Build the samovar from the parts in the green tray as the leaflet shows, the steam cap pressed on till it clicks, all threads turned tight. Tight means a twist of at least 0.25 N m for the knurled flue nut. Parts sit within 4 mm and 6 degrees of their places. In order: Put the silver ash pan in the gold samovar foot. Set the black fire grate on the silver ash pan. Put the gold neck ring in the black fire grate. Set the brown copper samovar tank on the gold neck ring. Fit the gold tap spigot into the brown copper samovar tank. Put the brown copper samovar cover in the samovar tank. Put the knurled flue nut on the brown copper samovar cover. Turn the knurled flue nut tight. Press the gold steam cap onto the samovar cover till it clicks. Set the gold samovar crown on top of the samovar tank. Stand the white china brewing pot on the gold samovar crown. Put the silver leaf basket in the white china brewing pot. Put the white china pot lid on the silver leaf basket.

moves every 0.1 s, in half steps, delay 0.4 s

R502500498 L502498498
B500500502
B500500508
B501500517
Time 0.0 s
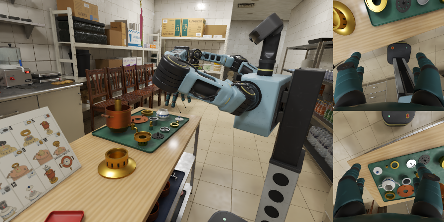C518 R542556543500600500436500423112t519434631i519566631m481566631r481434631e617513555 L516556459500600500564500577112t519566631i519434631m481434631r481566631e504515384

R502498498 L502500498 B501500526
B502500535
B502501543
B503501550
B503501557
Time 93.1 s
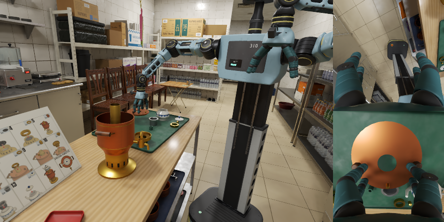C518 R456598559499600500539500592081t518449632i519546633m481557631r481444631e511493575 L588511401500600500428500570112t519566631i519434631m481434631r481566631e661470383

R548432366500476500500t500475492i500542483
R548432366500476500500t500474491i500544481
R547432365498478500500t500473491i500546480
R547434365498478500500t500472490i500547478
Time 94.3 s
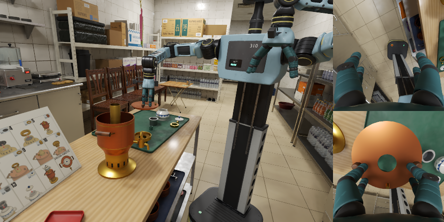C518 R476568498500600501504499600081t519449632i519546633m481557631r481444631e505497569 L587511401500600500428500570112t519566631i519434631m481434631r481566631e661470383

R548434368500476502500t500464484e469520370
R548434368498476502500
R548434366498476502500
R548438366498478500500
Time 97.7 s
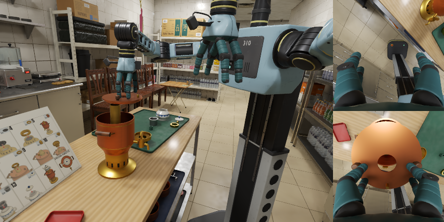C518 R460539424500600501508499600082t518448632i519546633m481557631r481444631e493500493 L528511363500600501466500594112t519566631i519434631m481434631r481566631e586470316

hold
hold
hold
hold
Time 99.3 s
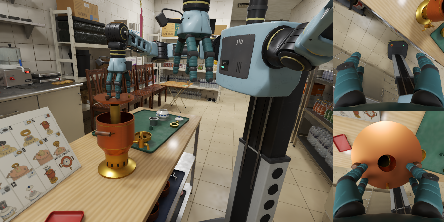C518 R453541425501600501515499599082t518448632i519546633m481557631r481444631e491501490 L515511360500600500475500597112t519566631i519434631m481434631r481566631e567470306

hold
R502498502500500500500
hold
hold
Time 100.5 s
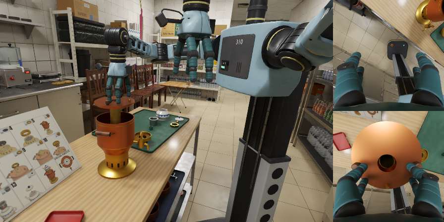C518 R454545423501600502515498599082t518448632i519546633m481557631r481444631e491502488 L515511360500600500475500597112t519566631i519434631m481434631r481566631e567470306

R502550502
R504544503
R504534503
R504524503
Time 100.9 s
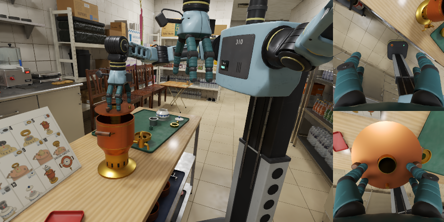C518 R454552423501600502515498599082t518448632i519546633m481557631r481444631e491505488 L515511360500600500475500597112t519566631i519434631m481434631r481566631e567470306

R502514502t501464484
hold
hold
hold
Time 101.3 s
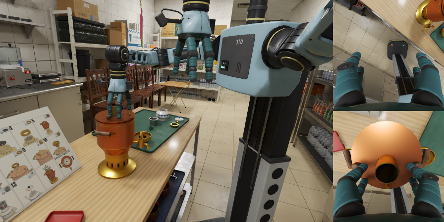C518 R454559423501600502515498599082t518448632i519546633m481557631r481444631e492508488 L515511360500600500475500597112t519566631i519434631m481434631r481566631e567470306

hold
Rt499486495i500524492m500495499r500506500
Rt499503498i500507497m500489499r500512500
Rt499507499i500502498m500489500
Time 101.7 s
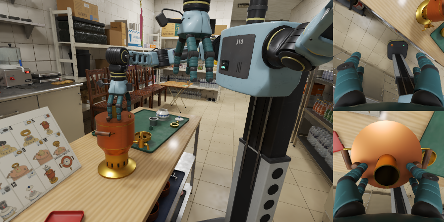C518 R454560423501600502515498599082t519448632i519546633m481557631r481444631e492509489 L515511360500600500475500597112t519566631i519434631m481434631r481566631e567470306

Rt500505500i500499499m500495500r500505500
Rm500498500
Rt500514500i500478499m500480499r500520499
R502496502t500525497i500463494m500463494r500537494
R502490502t500501500i500501500m500499500r500501500
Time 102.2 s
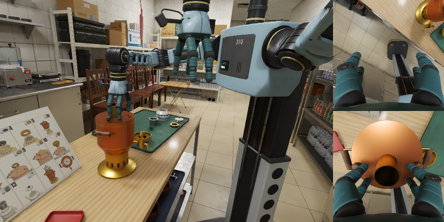C518 R454561423501600502515498599080t518451631i519547631m481548631r481452631e492509489 L515511360500600500475500597112t519566631i519434631m481434631r481566631e567470306

R502482500t500490500i500514500m500513500r500487500
R502468500t500485501i500522501
R504456503t500494500i500511500r500489500
R504432513i500504500m500504500
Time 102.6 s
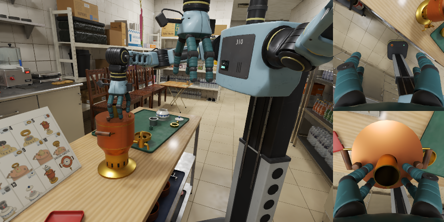C518 R454561423501600502515498599048t518466631i519530630m481531631r481469631e492509489 L515511360500600500475500597112t519566631i519434631m481434631r481566631e567470306

R506412527500502502500
R512406554500504500500
R516414583500506500500e509464576
R524442613500506500500e519470602
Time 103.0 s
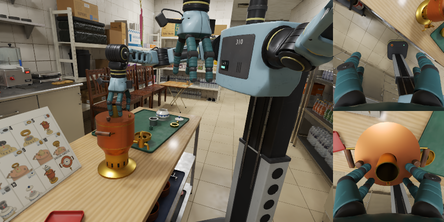C518 R454557423501600502515498599072t518455631i519544631m481542631r481458631e492507489 L515511360500600500475500597112t519566631i519434631m481434631r481566631e567470306

R530470634500508500500e533478620
R535506641500508498500
R540534639500508498500
R543554634500508498500
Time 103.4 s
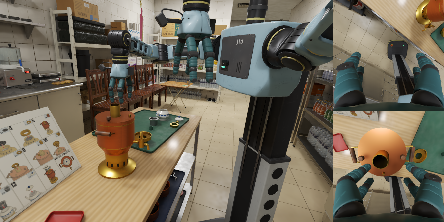C518 R455544429500600501516499599073t518456631i519544631m481544631r481456631e492502495 L515511360500600500475500597112t519566631i519434631m481434631r481566631e567470306

R545564632500508498500
R547568628500508498500
R551570629500508498500
R554570625500508498500
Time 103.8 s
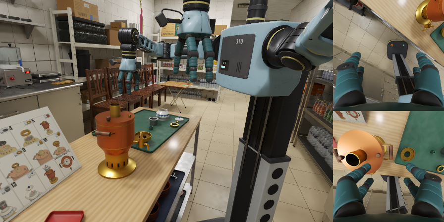C518 R459542449499600501520500598073t518456631i519544631m481544631r481456631e498500514 L515511360500600500475500597112t519566631i519434631m481434631r481566631e567470306

R556568626500508498500
R558568624502510498500
R560568622
R563568619502508500500
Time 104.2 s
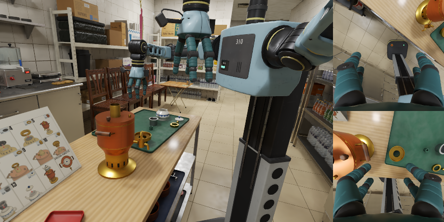C518 R466552469500600500524500597073t518456631i519544631m481544631r481456631e511502531 L515511360500600500475500597112t519566631i519434631m481434631r481566631e567470306

R565566617500508500500
R570566616500510500500
R572566616500510500500
R574566614500508500500
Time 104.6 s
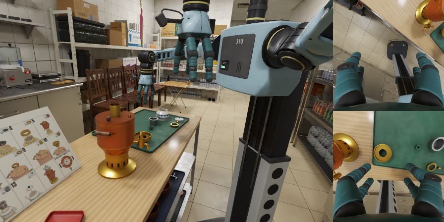C518 R474563488500600500529500596073t518456631i519544631m481544631r481456631e527498543 L515511360500600500475500597112t519566631i519434631m481434631r481566631e567470306

R576566613500508500500
R578566611500508500500
R579568609500510500500
R581570607e540474500
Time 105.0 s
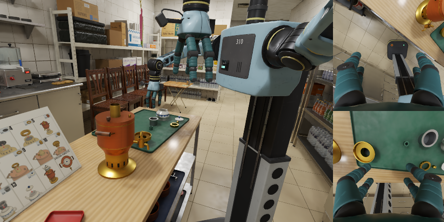C518 R484574506500600500533500594073t518456631i519544631m481544631r481456631e541491549 L515511360500600500475500597112t519566631i519434631m481434631r481566631e567470306

R582574603502508500500e530482501
R582578599502508500500
R579578593502510502500
R570574583
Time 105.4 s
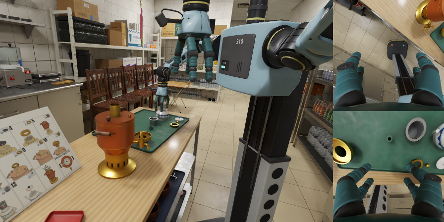C518 R496585523500600500537500593073t518456631i519544631m481544631r481456631e551484550 L515511360500600500475500597112t519566631i519434631m481434631r481566631e567470306

R562566570500506500500
R549552554500504500500 L502500498
R539538538502504500500
R525522524
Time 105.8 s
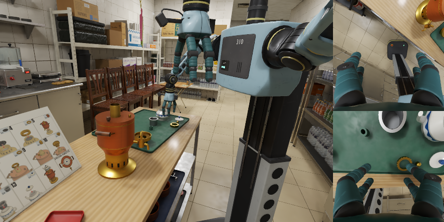C518 R508597538500600500542500591073t518456631i519544631m481544631r481456631e555482550 L515511360500600500475500597112t519566631i519434631m481434631r481566631e567470307

hold
hold
hold
hold
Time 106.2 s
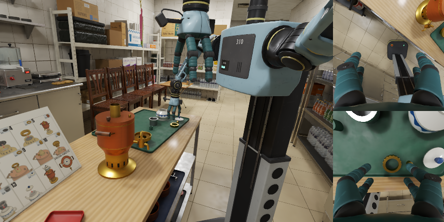C518 R516606548500600499544501590073t518456631i519544631m481544631r481456631e553484551 L514511360500600500475500597112t519566631i519434631m481434631r481566631e567470306

R500510498t500504500i500496500m500496500r500504500
R500524498t500509500i500487500m500487500r500513500
R502542498498500500500t500504500i500496500m500497500r500503500
R502552498t500511499i500483498m500484498r500516498
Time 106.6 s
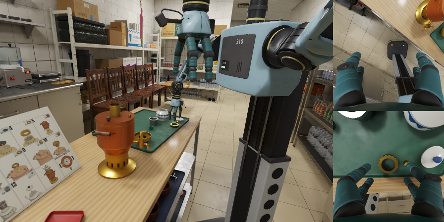C518 R518608550500600500545500589073t518456631i519544631m481544631r481456631e553484551 L515511360500600500475500597112t519566631i519434631m481434631r481566631e567470306

R502554498t500498500i500503500m500503500r500497500
R502550498
R502540498
R504530501
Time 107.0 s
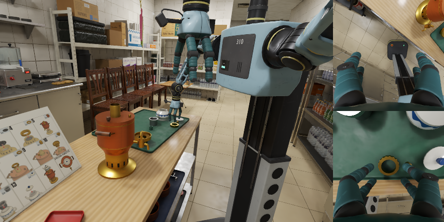C518 R518612549500600500545500589059t518462631i519537631m481537631r481463631e550486551 L515511360500600500475500597112t519566631i519434631m481434631r481566631e567470307

R502518500m500502500r500498500
hold
hold
hold
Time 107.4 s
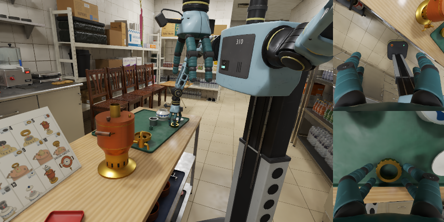C518 R518619549500600499545501589062t518460631i519539631m481538631r481462631e545492550 L514511360500600500475500597112t519566631i519434631m481434631r481566631e567470306

hold
Rt500512500i500488500m500488500r500512500
hold
Rt500512500i500488500m500488500r500512500
Rt500503499i500494499m500494499r500506499
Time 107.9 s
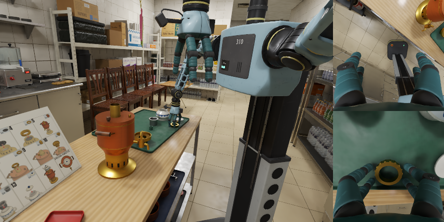C518 R518621549500600499545501589063t518460631i519539631m481539631r481461631e544494550 L515511360500600500475500597112t519566631i519434631m481434631r481566631e567470306

Rt500514496i500477493m500477493r500522493
Rt500526490i500460483m500461483r500539483
Rt500531488i500454477m500455477r500545477
Rt500529488i500455477
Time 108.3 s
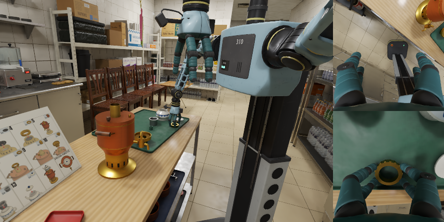C518 R518621549500600499545501589046t518469631i519532631m481531631r481469632e544494550 L514511360500600500475500597112t519566631i519434631m481434631r481566631e567470306

R502492498r500543478
R502480498t499528489
R497462493500498500500
R486444484500492500500
R471430465500482500500
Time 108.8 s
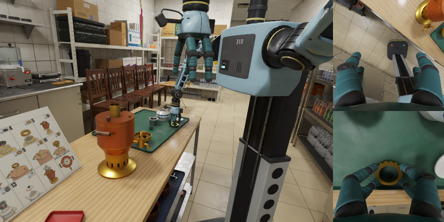C518 R518621549500600499545501589042t519472630i519530631m481529631r481472631e544494550 L514511360500600500475500597112t519566631i519434631m481434631r481566631e567470307

R453420446500470500500
R438418428500460500500e522478501
R428420414500454500500e510492500
R421422407500452500500e500504500
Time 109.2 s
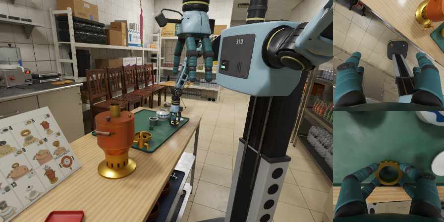C518 R517617549500600499544501590042t520472630i519530631m481529631r481472631e546491550 L514511360500600500475500597112t519566631i519434631m481434631r481566631e567470307

R420422403500450500500
R420424401500450500500
R422424397500452500500
R427424396500452500500
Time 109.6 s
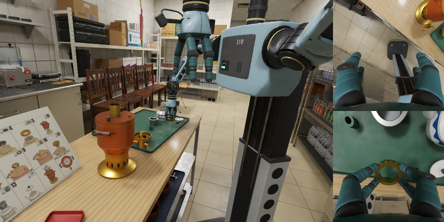C518 R509605540500600500527500596042t520472630i519530631m481529631r481472631e550486550 L515511360500600500475500597112t519566631i519434631m481434631r481566631e567471307

R427424394500452502500
R429424394500454502500
R431424393500454500500
R433424391500454500500
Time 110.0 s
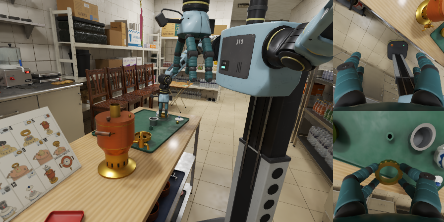C518 R496594525500600500501500600042t520472630i519530631m481529631r481472631e548488550 L514511360500600500475500597112t519566631i519434631m481434631r481566631e567470307

R436424389500454500500
R438424390500454500500
R438424388498454500500
R440424386498456500500
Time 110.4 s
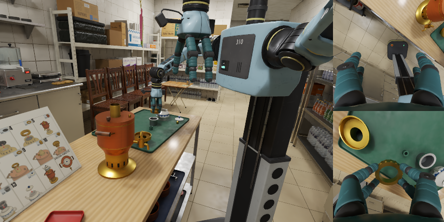C518 R484582509500600500476500597042t520472630i519530631m481529631r481472631e540493549 L514511360500600500475500597112t519566631i519434631m481434631r481566631e567470307

R445424384500456502500e407524435
R447424383500456502500t499527490i501455476m501456477r501542478e406514427
R451424381500456502500
R453424380500456500500
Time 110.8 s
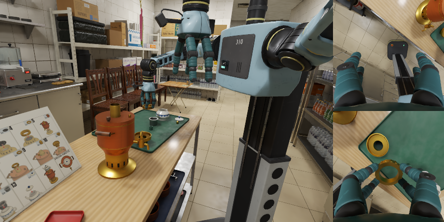C518 R474571492501600500453500588042t520472630i519530631m481529631r481472631e528499544 L514511360500600500475500597112t519566631i519434631m481434631r481566631e567470307

R455424380500456500500
R458424378500456502500
R460424379500456502500i501455476m501456477r501542478
R464426377500456502500i501455476m501456477r501542478
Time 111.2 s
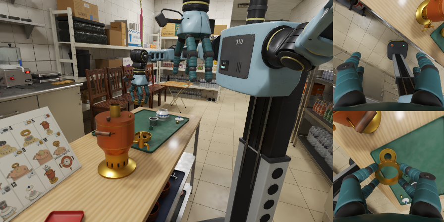C518 R465560474501600500434501575042t520472630i519530631m481529631r481472631e513502534 L514511360500600500475500597112t519566631i519434631m481434631r481566631e567470307

R466430376500454502500i501455476m501456477r501542478
R468440374500454502500i501455476m501456477r501542478
R471456372500454502500i501455476m501456477r501542478
R475478383500458502500i501455476m501456477r502542478
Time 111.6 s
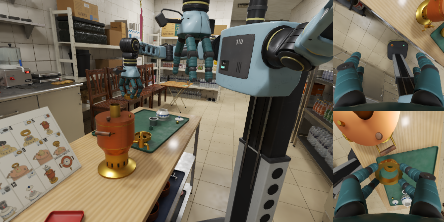C518 R457548456501600500418501557042t520472630i519530631m481529631r481472631e501502518 L514511360500600500475500597112t519566631i519434631m481434631r481566631e567470306

R482504404500466502500i502455476m502456477r502542478
R490522434498476502500i502455476m502456477r502542478
R495528463i502455476m502456477r502542478
R500524486498494502500i502455476m502456477r502542478
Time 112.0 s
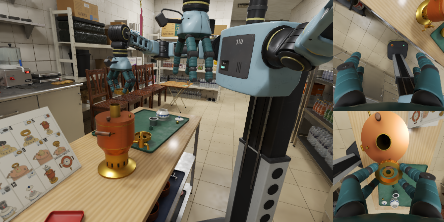C518 R451539436501600500407501536042t520472630i519530631m481529631r481472631e492498500 L515511360500600500475500597112t519566631i519434631m481434631r481566631e567470306

R500516498i502455476m502456477r502542478
Ri502455476m502456477r502542478
R502502502i502455476m502456477r502542478
Ri502455476m502456477r502542478
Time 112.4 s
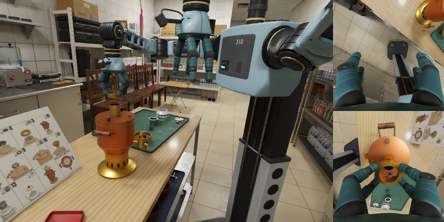C518 R449540423501600500402501521042t520472630i519530631m481529631r481472631e490497487 L515511360500600500475500597112t519566631i519434631m481434631r481566631e567470306

Ri502455476m502456477r502542478
Rt498527490i502455476m502456477r502542478
Ri502455476m502456477r502542478
Ri502455476m502456477r502542478
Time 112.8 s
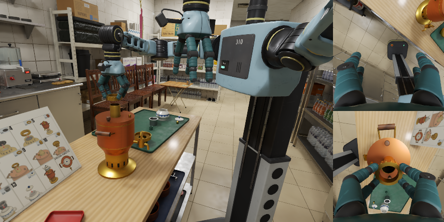C518 R448542423501600500402501520042t520472630i519530631m481529631r481472631e490498486 L515511360500600500475500597112t519566631i519434631m481434631r481566631e567470306

R503498505i502455476m502456477r502542478
Ri502455476m502456477r502542478
R503498505i502455476m502456477r502542478
Ri502455476m502456477r502542478
Ri502455476m502456477r502542478
Ri502455476m502456477r502542478
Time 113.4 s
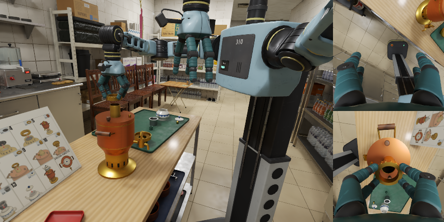C518 R449542423501600500402501520042t519472630i519530631m481529631r481472631e490498487 L515511360500600500475500597112t519566631i519434631m481434631r481566631e567470306

Ri502455476m502456477r502542478
R504500503i502455476m502456477r502542478
R504508503i502455476m502456477r502542478
R504516503i502455476m502456477r502542478
R504524501i502455476m502456477r502542478
R504530501i502455476m502456477r502542478
R504534501i502455476m502456477r502542478
R504536503i502455476m502456477r502542478
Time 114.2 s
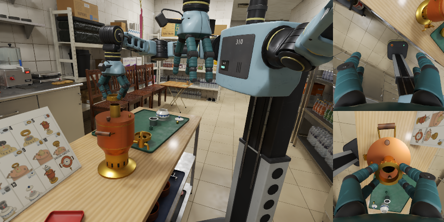C518 R449543423501600500402501520042t519472630i519530631m481529631r481472631e490498487 L515511360500600500475500597112t519566631i519434631m481434631r481566631e567470306

R504542503i502455476m502456477r502542478
R504548503i502455476m502456477r502542478
R502550502i502455476m502456477r502542478
R502546502i502455476m502456477r502542478
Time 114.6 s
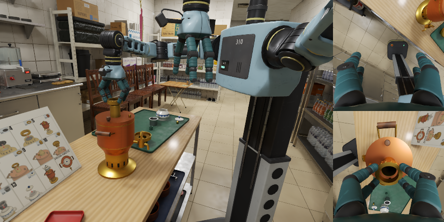C518 R449547423501600500402501520042t519472630i519530631m481529631r481472631e490500487 L515511360500600500475500597112t519566631i519434631m481434631r481566631e567470306

R502536502i502455476m502456477r502542478
R502526502i502455476m502456477r502542478
R502516502i502455476m502456477r502542478
Ri502455476m502456477r502542479
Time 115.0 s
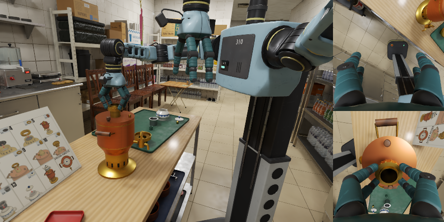C518 R449554423501600500402501520042t519472630i519530631m481529631r481472631e491503487 L515511360500600500475500597112t519566631i519434631m481434631r481566631e567470306

Ri502455476m502456477r503542478
Ri502455476m502456477r503542478
Ri502455476m502456477r503542478
Ri502455476m503456477r503542478
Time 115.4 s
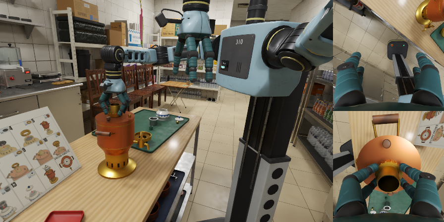C518 R449560423501600500402501520042t519472630i519530631m481529631r481472631e491505487 L515511360500600500475500597112t519566631i519434631m481434631r481566631e567470306

R504502503500504500500i502455476m503456477r503542478
R504504503500530500500i503455476m503456477r503542478
R502504502500564500500i503455476m503456477r503542478
R502504502498602500500i503455476m503456477r503542478
R502504502498628500500i503455476m503456477r503542478
R502504502498646500500i503455476m503456477r503542478
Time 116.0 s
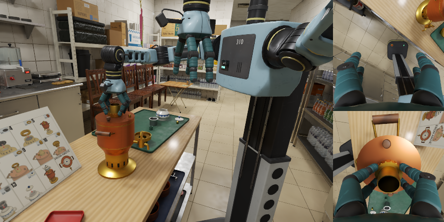C518 R449560423500600500402500521042t519472630i519530631m481529631r481472631e491505487 L515511360500600500475500597112t519566631i519434631m481434631r481566631e567470306

R502504502500652500500i503455476m503456477r503542478
R502504502500656500500i503455476m503456477r503542478
R502504502498656500500i503455476m503456477r503542478
R503504505498656500500t499527491i503455476m503456477r503542478
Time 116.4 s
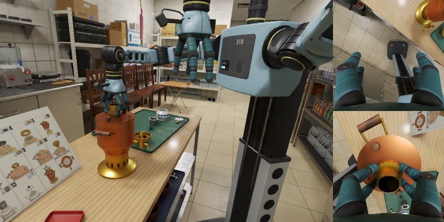C518 R449560423500600500419500559042t519472630i519530631m481529631r481472630e491506487 L515511360500600500475500597112t519566631i519434631m481434631r481566631e567470306

R503504505498656500500i503455476m503456477r503542478
R503504505500656500500i503455476m503456477r503542478
R504504503500658500500t499528490i503456476m503457477r503543478
R504504503500658500500i503456476m503457477r503543478
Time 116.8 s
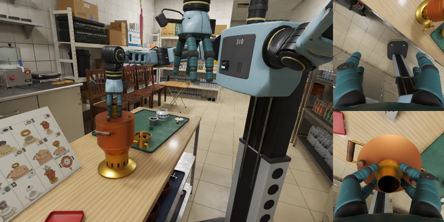C518 R449560423500600500487500599042t519472630i519530631m481529631r481472630e492507487 L515511360500600500475500597112t519566631i519434631m481434631r481566631e567470306

R504504503498656500500i503456476m503457477r503543478
R504504503498656500500i503456476m503457477r503543478
R504504503500656500500i503456477m503457478r503543478
R504504503500656498500i503456477m503457478r503543478
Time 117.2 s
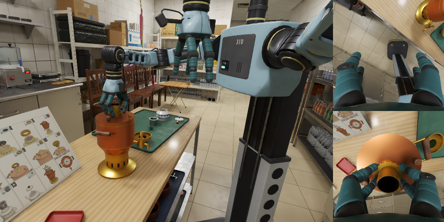C518 R449560423500600500563500577042t519471630i519529630m481529630r481472631e492509487 L515511360500600500475500597112t519566631i519434631m481434631r481566631e567470306

R504504503500656498500i503456477m503457478r503543478e506522487
R503504505500656500500i503456476m503457477r503543478
R504504503500656500500i503456476m503457477r503543478
R504504503500658500500i503456476m503457477r503543478
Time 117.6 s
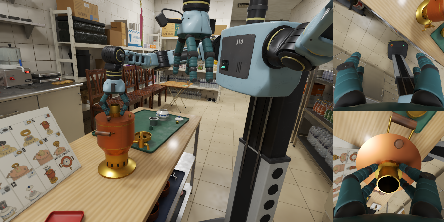C518 R449560423499600500600501506042t519471630i519529630m481529630r481471631e492511487 L515511360500600500475500597112t519566631i519434631m481434631r481566631e567470306

R504504503498654500500i503456476m503457477r503543478
R504504503498642500500i503456476m503457477r503543478
R504504503500622500500i503456476m503457477r503543478
R504504503500586500500i503456476m503457477r503543478
